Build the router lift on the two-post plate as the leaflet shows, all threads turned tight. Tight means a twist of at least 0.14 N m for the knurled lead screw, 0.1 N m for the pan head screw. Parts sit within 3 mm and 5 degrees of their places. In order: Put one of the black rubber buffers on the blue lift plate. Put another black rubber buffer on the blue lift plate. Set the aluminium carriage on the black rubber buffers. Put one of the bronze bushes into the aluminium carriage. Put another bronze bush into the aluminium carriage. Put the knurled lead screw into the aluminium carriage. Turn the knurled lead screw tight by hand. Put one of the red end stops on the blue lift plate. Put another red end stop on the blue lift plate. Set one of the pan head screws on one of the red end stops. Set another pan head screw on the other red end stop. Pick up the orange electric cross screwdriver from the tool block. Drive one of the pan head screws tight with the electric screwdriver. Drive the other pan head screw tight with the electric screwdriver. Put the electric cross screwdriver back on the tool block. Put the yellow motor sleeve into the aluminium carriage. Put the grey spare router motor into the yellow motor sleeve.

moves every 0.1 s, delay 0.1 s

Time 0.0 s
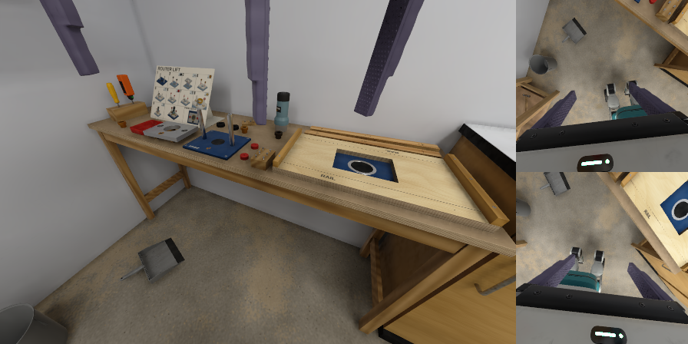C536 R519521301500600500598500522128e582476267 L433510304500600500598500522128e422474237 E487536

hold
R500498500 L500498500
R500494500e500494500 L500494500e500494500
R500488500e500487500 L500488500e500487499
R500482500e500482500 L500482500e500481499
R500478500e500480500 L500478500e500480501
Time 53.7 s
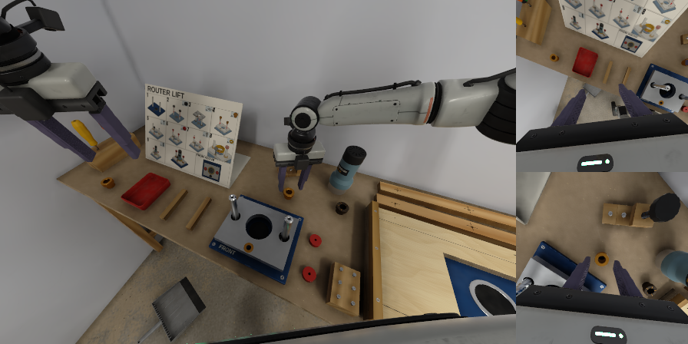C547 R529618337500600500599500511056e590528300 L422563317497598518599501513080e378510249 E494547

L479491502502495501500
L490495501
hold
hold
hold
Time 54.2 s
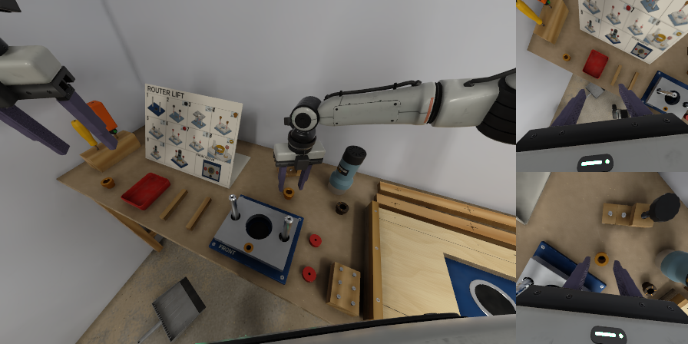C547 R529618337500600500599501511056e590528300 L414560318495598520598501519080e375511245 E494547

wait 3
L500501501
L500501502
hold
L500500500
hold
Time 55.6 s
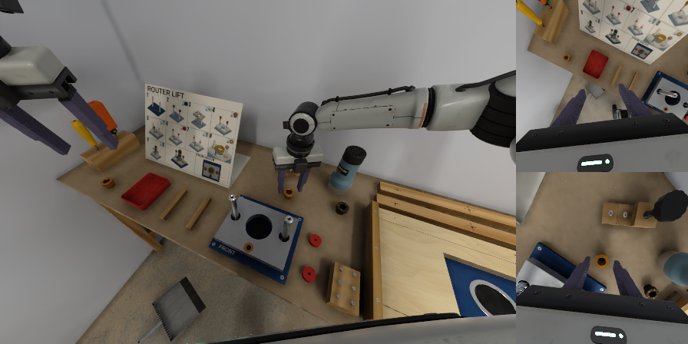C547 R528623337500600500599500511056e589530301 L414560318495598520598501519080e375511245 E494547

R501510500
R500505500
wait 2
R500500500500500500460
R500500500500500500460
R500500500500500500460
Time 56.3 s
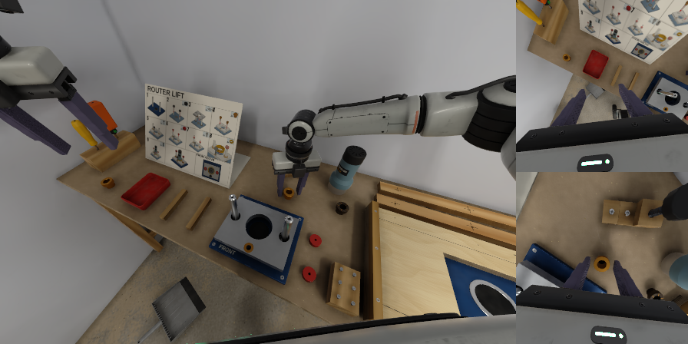C547 R528626337500600501599500511056e589531301 L414560318495598520598501519080e375511245 E494547

hold
R500500500500500500462
hold
hold
R500494500
R500486500
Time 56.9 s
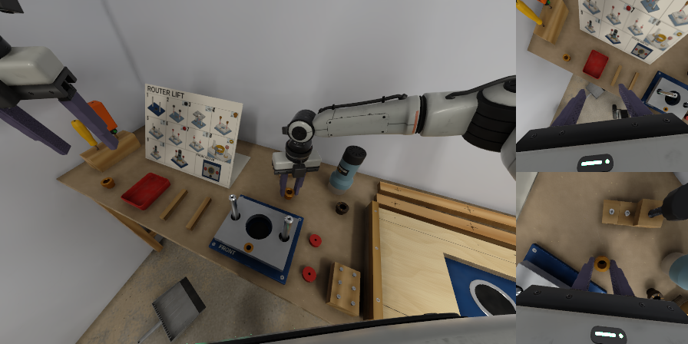C547 R529625337500600500599499511037e589531301 L414560318495598520598501519080e375511245 E494547

R500472499e503485497
R499461496e504478495
R497458487e507478493
R495461476e508479492
R493465468499500500500e508479491
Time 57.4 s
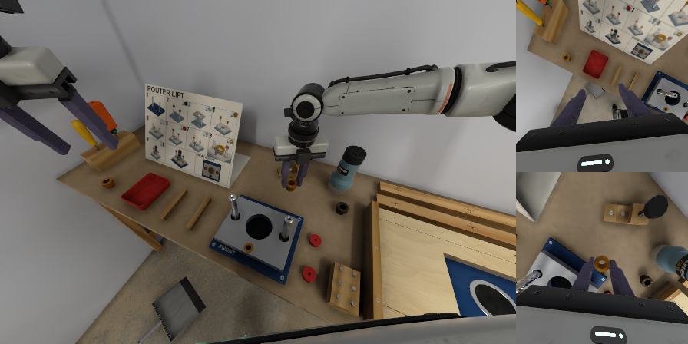C547 R527607331500600501599500511037e592521298 L414560318495598520598501519080e375511245 E494547

R492467464e507480491
R492469463e505481491
R492469463e504482491
R492470463e503484492
R492472462e501483492
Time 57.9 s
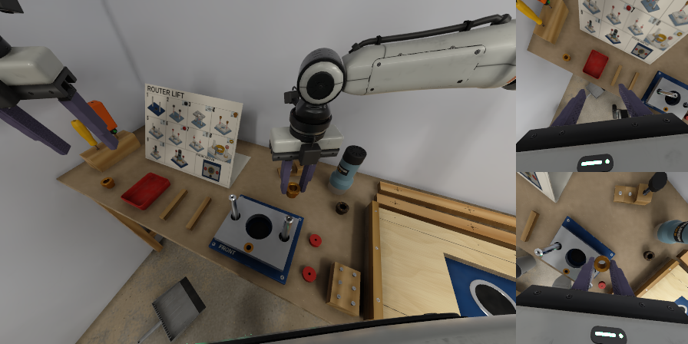C547 R523591313500600501599500511037e595512294 L414560318495598520598501519080e375511245 E494547

R492481461e498485494
R492492462e497489496
R494504474e497496500
R497511489e498502503
R499509498499500501500e499503502
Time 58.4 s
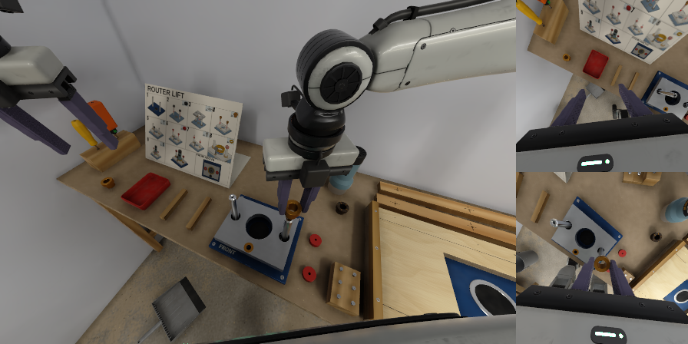C547 R520586296500600501599500511037e594506291 L414560318495598520598501519080e375511245 E494547

hold
R500500500
hold
hold
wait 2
R499500501
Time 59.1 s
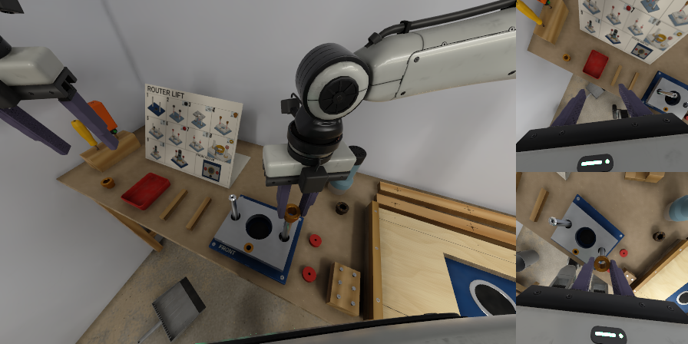C547 R520587296500600500599500511037e594506291 L414560318495598520598501519080e375511245 E494547

hold
R499501501
R500503500
R500504500
R500504500
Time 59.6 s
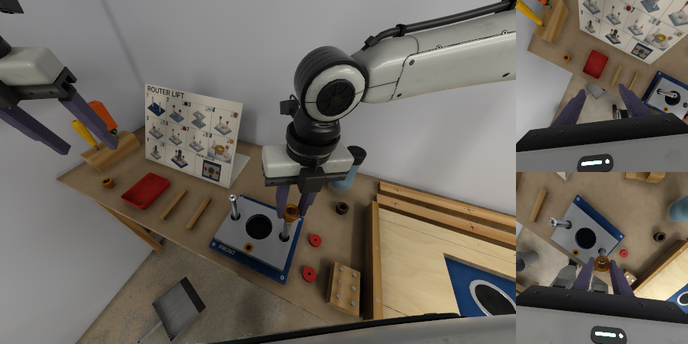C547 R519589296499600500599501511037e593507292 L414560318495598520598501519080e375511245 E494547

R500504500
R500504500
R500504500
R500504500
R500503500
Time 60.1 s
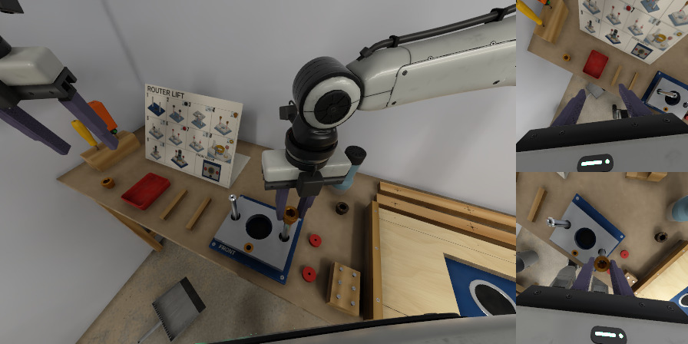C547 R519591296500600500599500511037e593508292 L414560318495598520598501519080e375511245 E494547

hold
hold
R500504500
R500509500
R500518500
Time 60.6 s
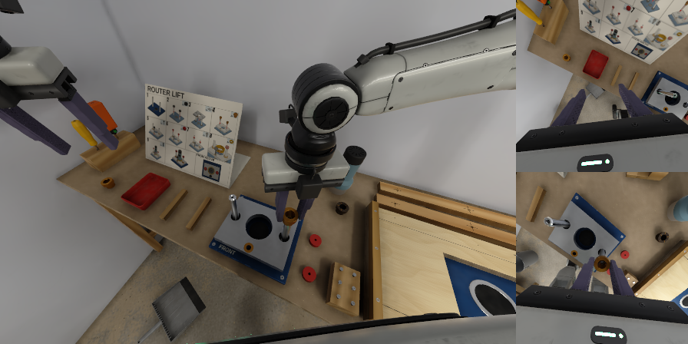C547 R519593296500600500599500511037e593509293 L414560318495598520598501519080e375511245 E494547

R500525500
R500531500
R500533500
R500531500e493513507
R500528500e493510506
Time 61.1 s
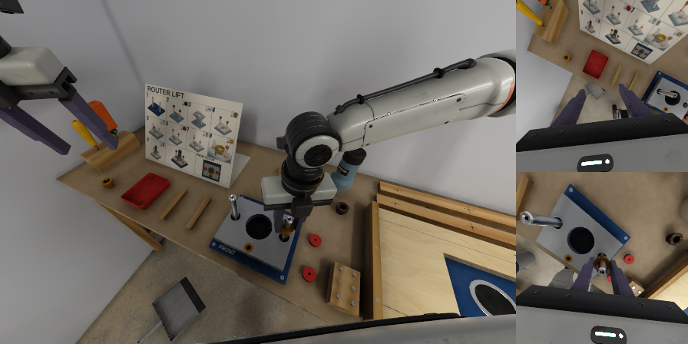C547 R519608296500600500599500511037e591516297 L414560318495598520598501519080e375511245 E494547

R500520500
R500512500
R500509501
R500513501
R500516500
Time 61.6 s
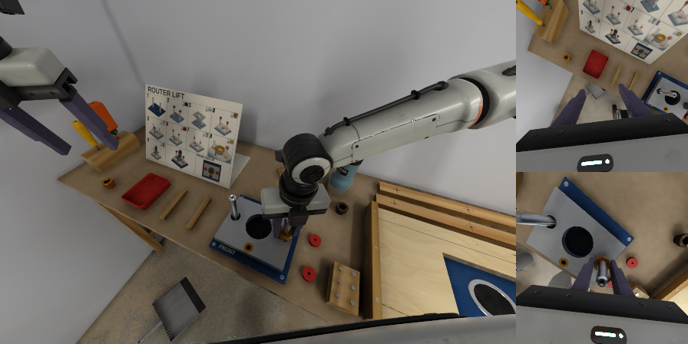C547 R519615297500600500599500511038e589519299 L414560318495598520598501519080e375511246 E494547

R500516500
R500515500
R500514500
R500512500
R500508499
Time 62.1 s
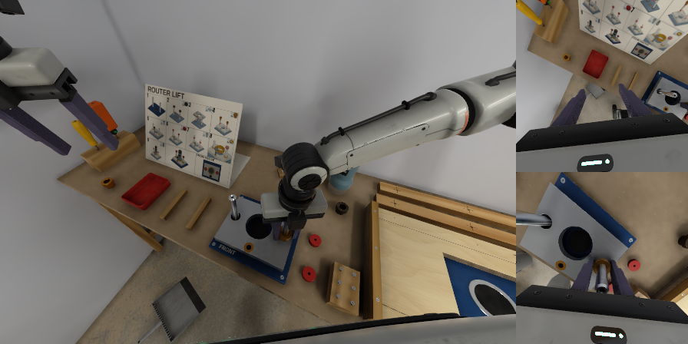C547 R519619297500600500599500511037e588522300 L414560318495598520598501519080e375511245 E494547

R500504499
R500499499
hold
hold
hold
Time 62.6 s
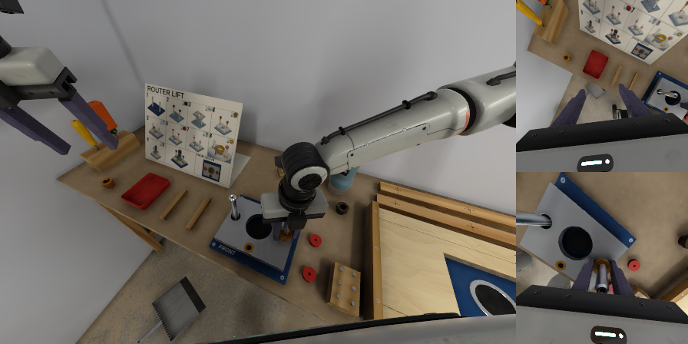C547 R519619296500600500599500511037e588522299 L414560318495598520598501519080e375511245 E494547

hold
hold
R500499499500500500510
hold
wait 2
R500496501
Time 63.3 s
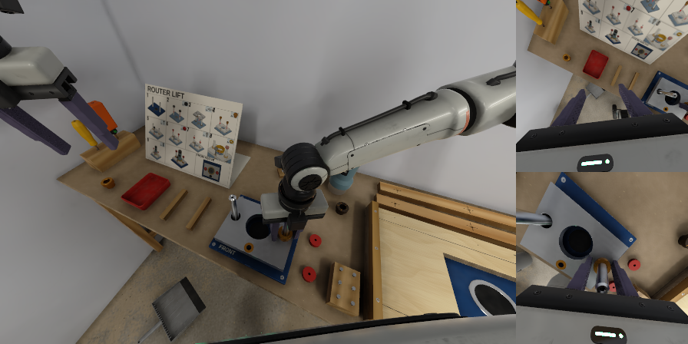C547 R519619296500600500599500511047e588522300 L414560318495598520598501519080e375511245 E494547

R500490500499500500500
R500486500
R500484500
R500488500
R500495500
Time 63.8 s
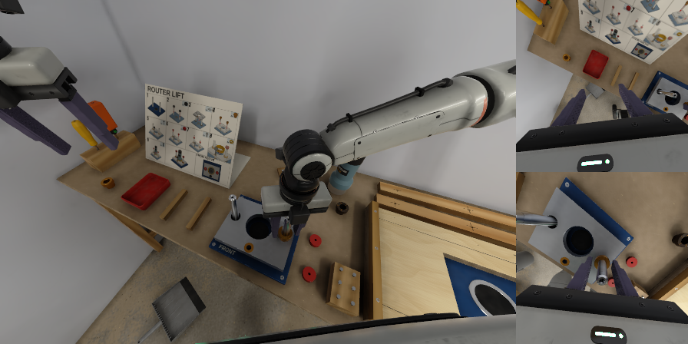C547 R519613296500600500599500511047e590519298 L414560318495598520598501519080e375511245 E494547

hold
hold
R500500500500500500477
hold
hold
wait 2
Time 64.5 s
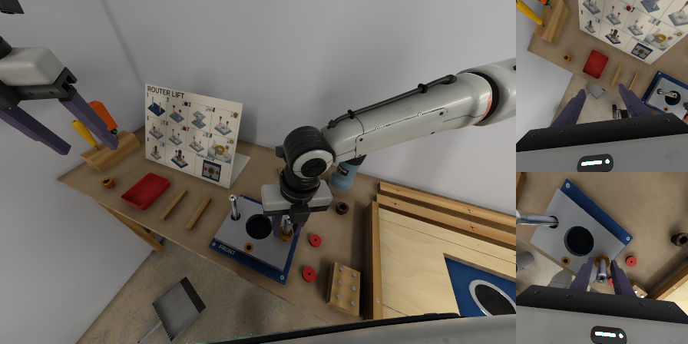C547 R519612296500600499599500511024e590518298 L414560318495598520598501519080e375511245 E494547

hold
R500501500
R500504500
R500505500
R500506500
R500507500
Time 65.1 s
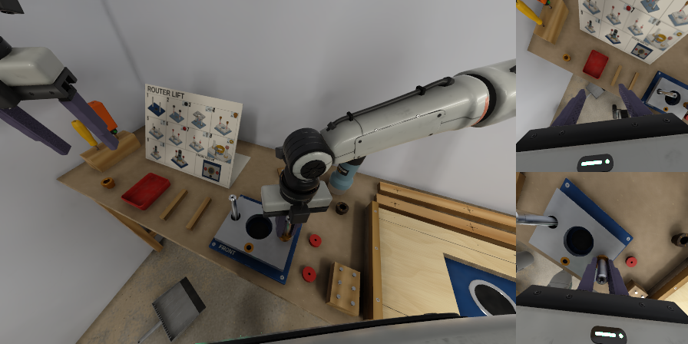C547 R519613296500600500599500511024e590519298 L414560318495598520598501519080e375511245 E494547

R500508500
R500510500e496500501
R500510500e496501501
R500511500e498506502
R500513500
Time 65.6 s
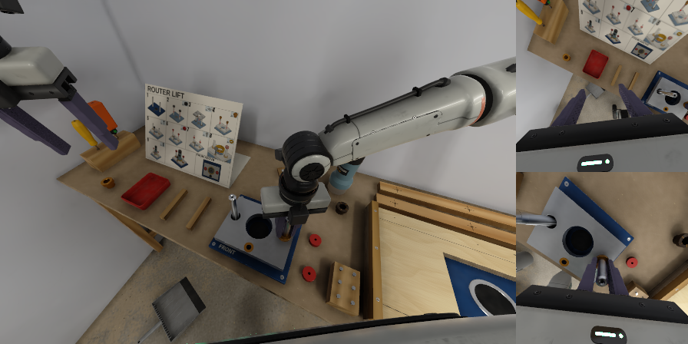C547 R519614296500600500599500511024e589518299 L414560318495598520598501519080e375511245 E494547

R500514500
R500514500
R500514500
R500514500
R500516500
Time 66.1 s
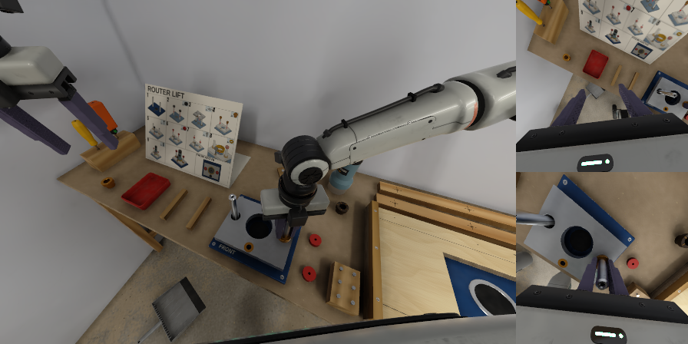C547 R519616297500600500599500511024e589520299 L414560318495598520598501519080e375511246 E494547

R500519500
R500501501
hold
hold
hold
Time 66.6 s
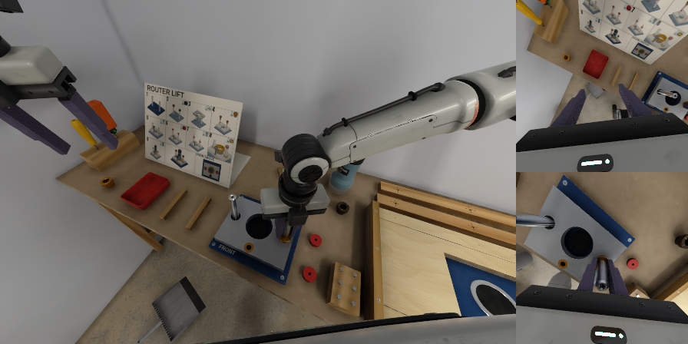C547 R519616296500600499599500511024e589520299 L414560318495598520598501519080e375511245 E494547

hold
R500501499500500500500
R500499498500500500516 L499502501500500500476
R500492498 L495506503
R500482500 L489511507500499500500
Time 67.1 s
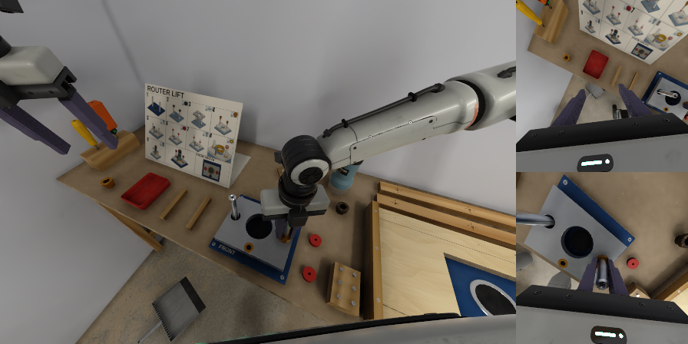C547 R519615296500600500599500511024e589519299 L413561319495598520598501519080e375511245 E494547

R500469500 L479520512501498500500
R500458500 L472528517501497500500
R502453501e508475487 L468532519501497500500
R506454504e511478486 L466533520502497500500
R516460512502501500500 L466534520502496500500
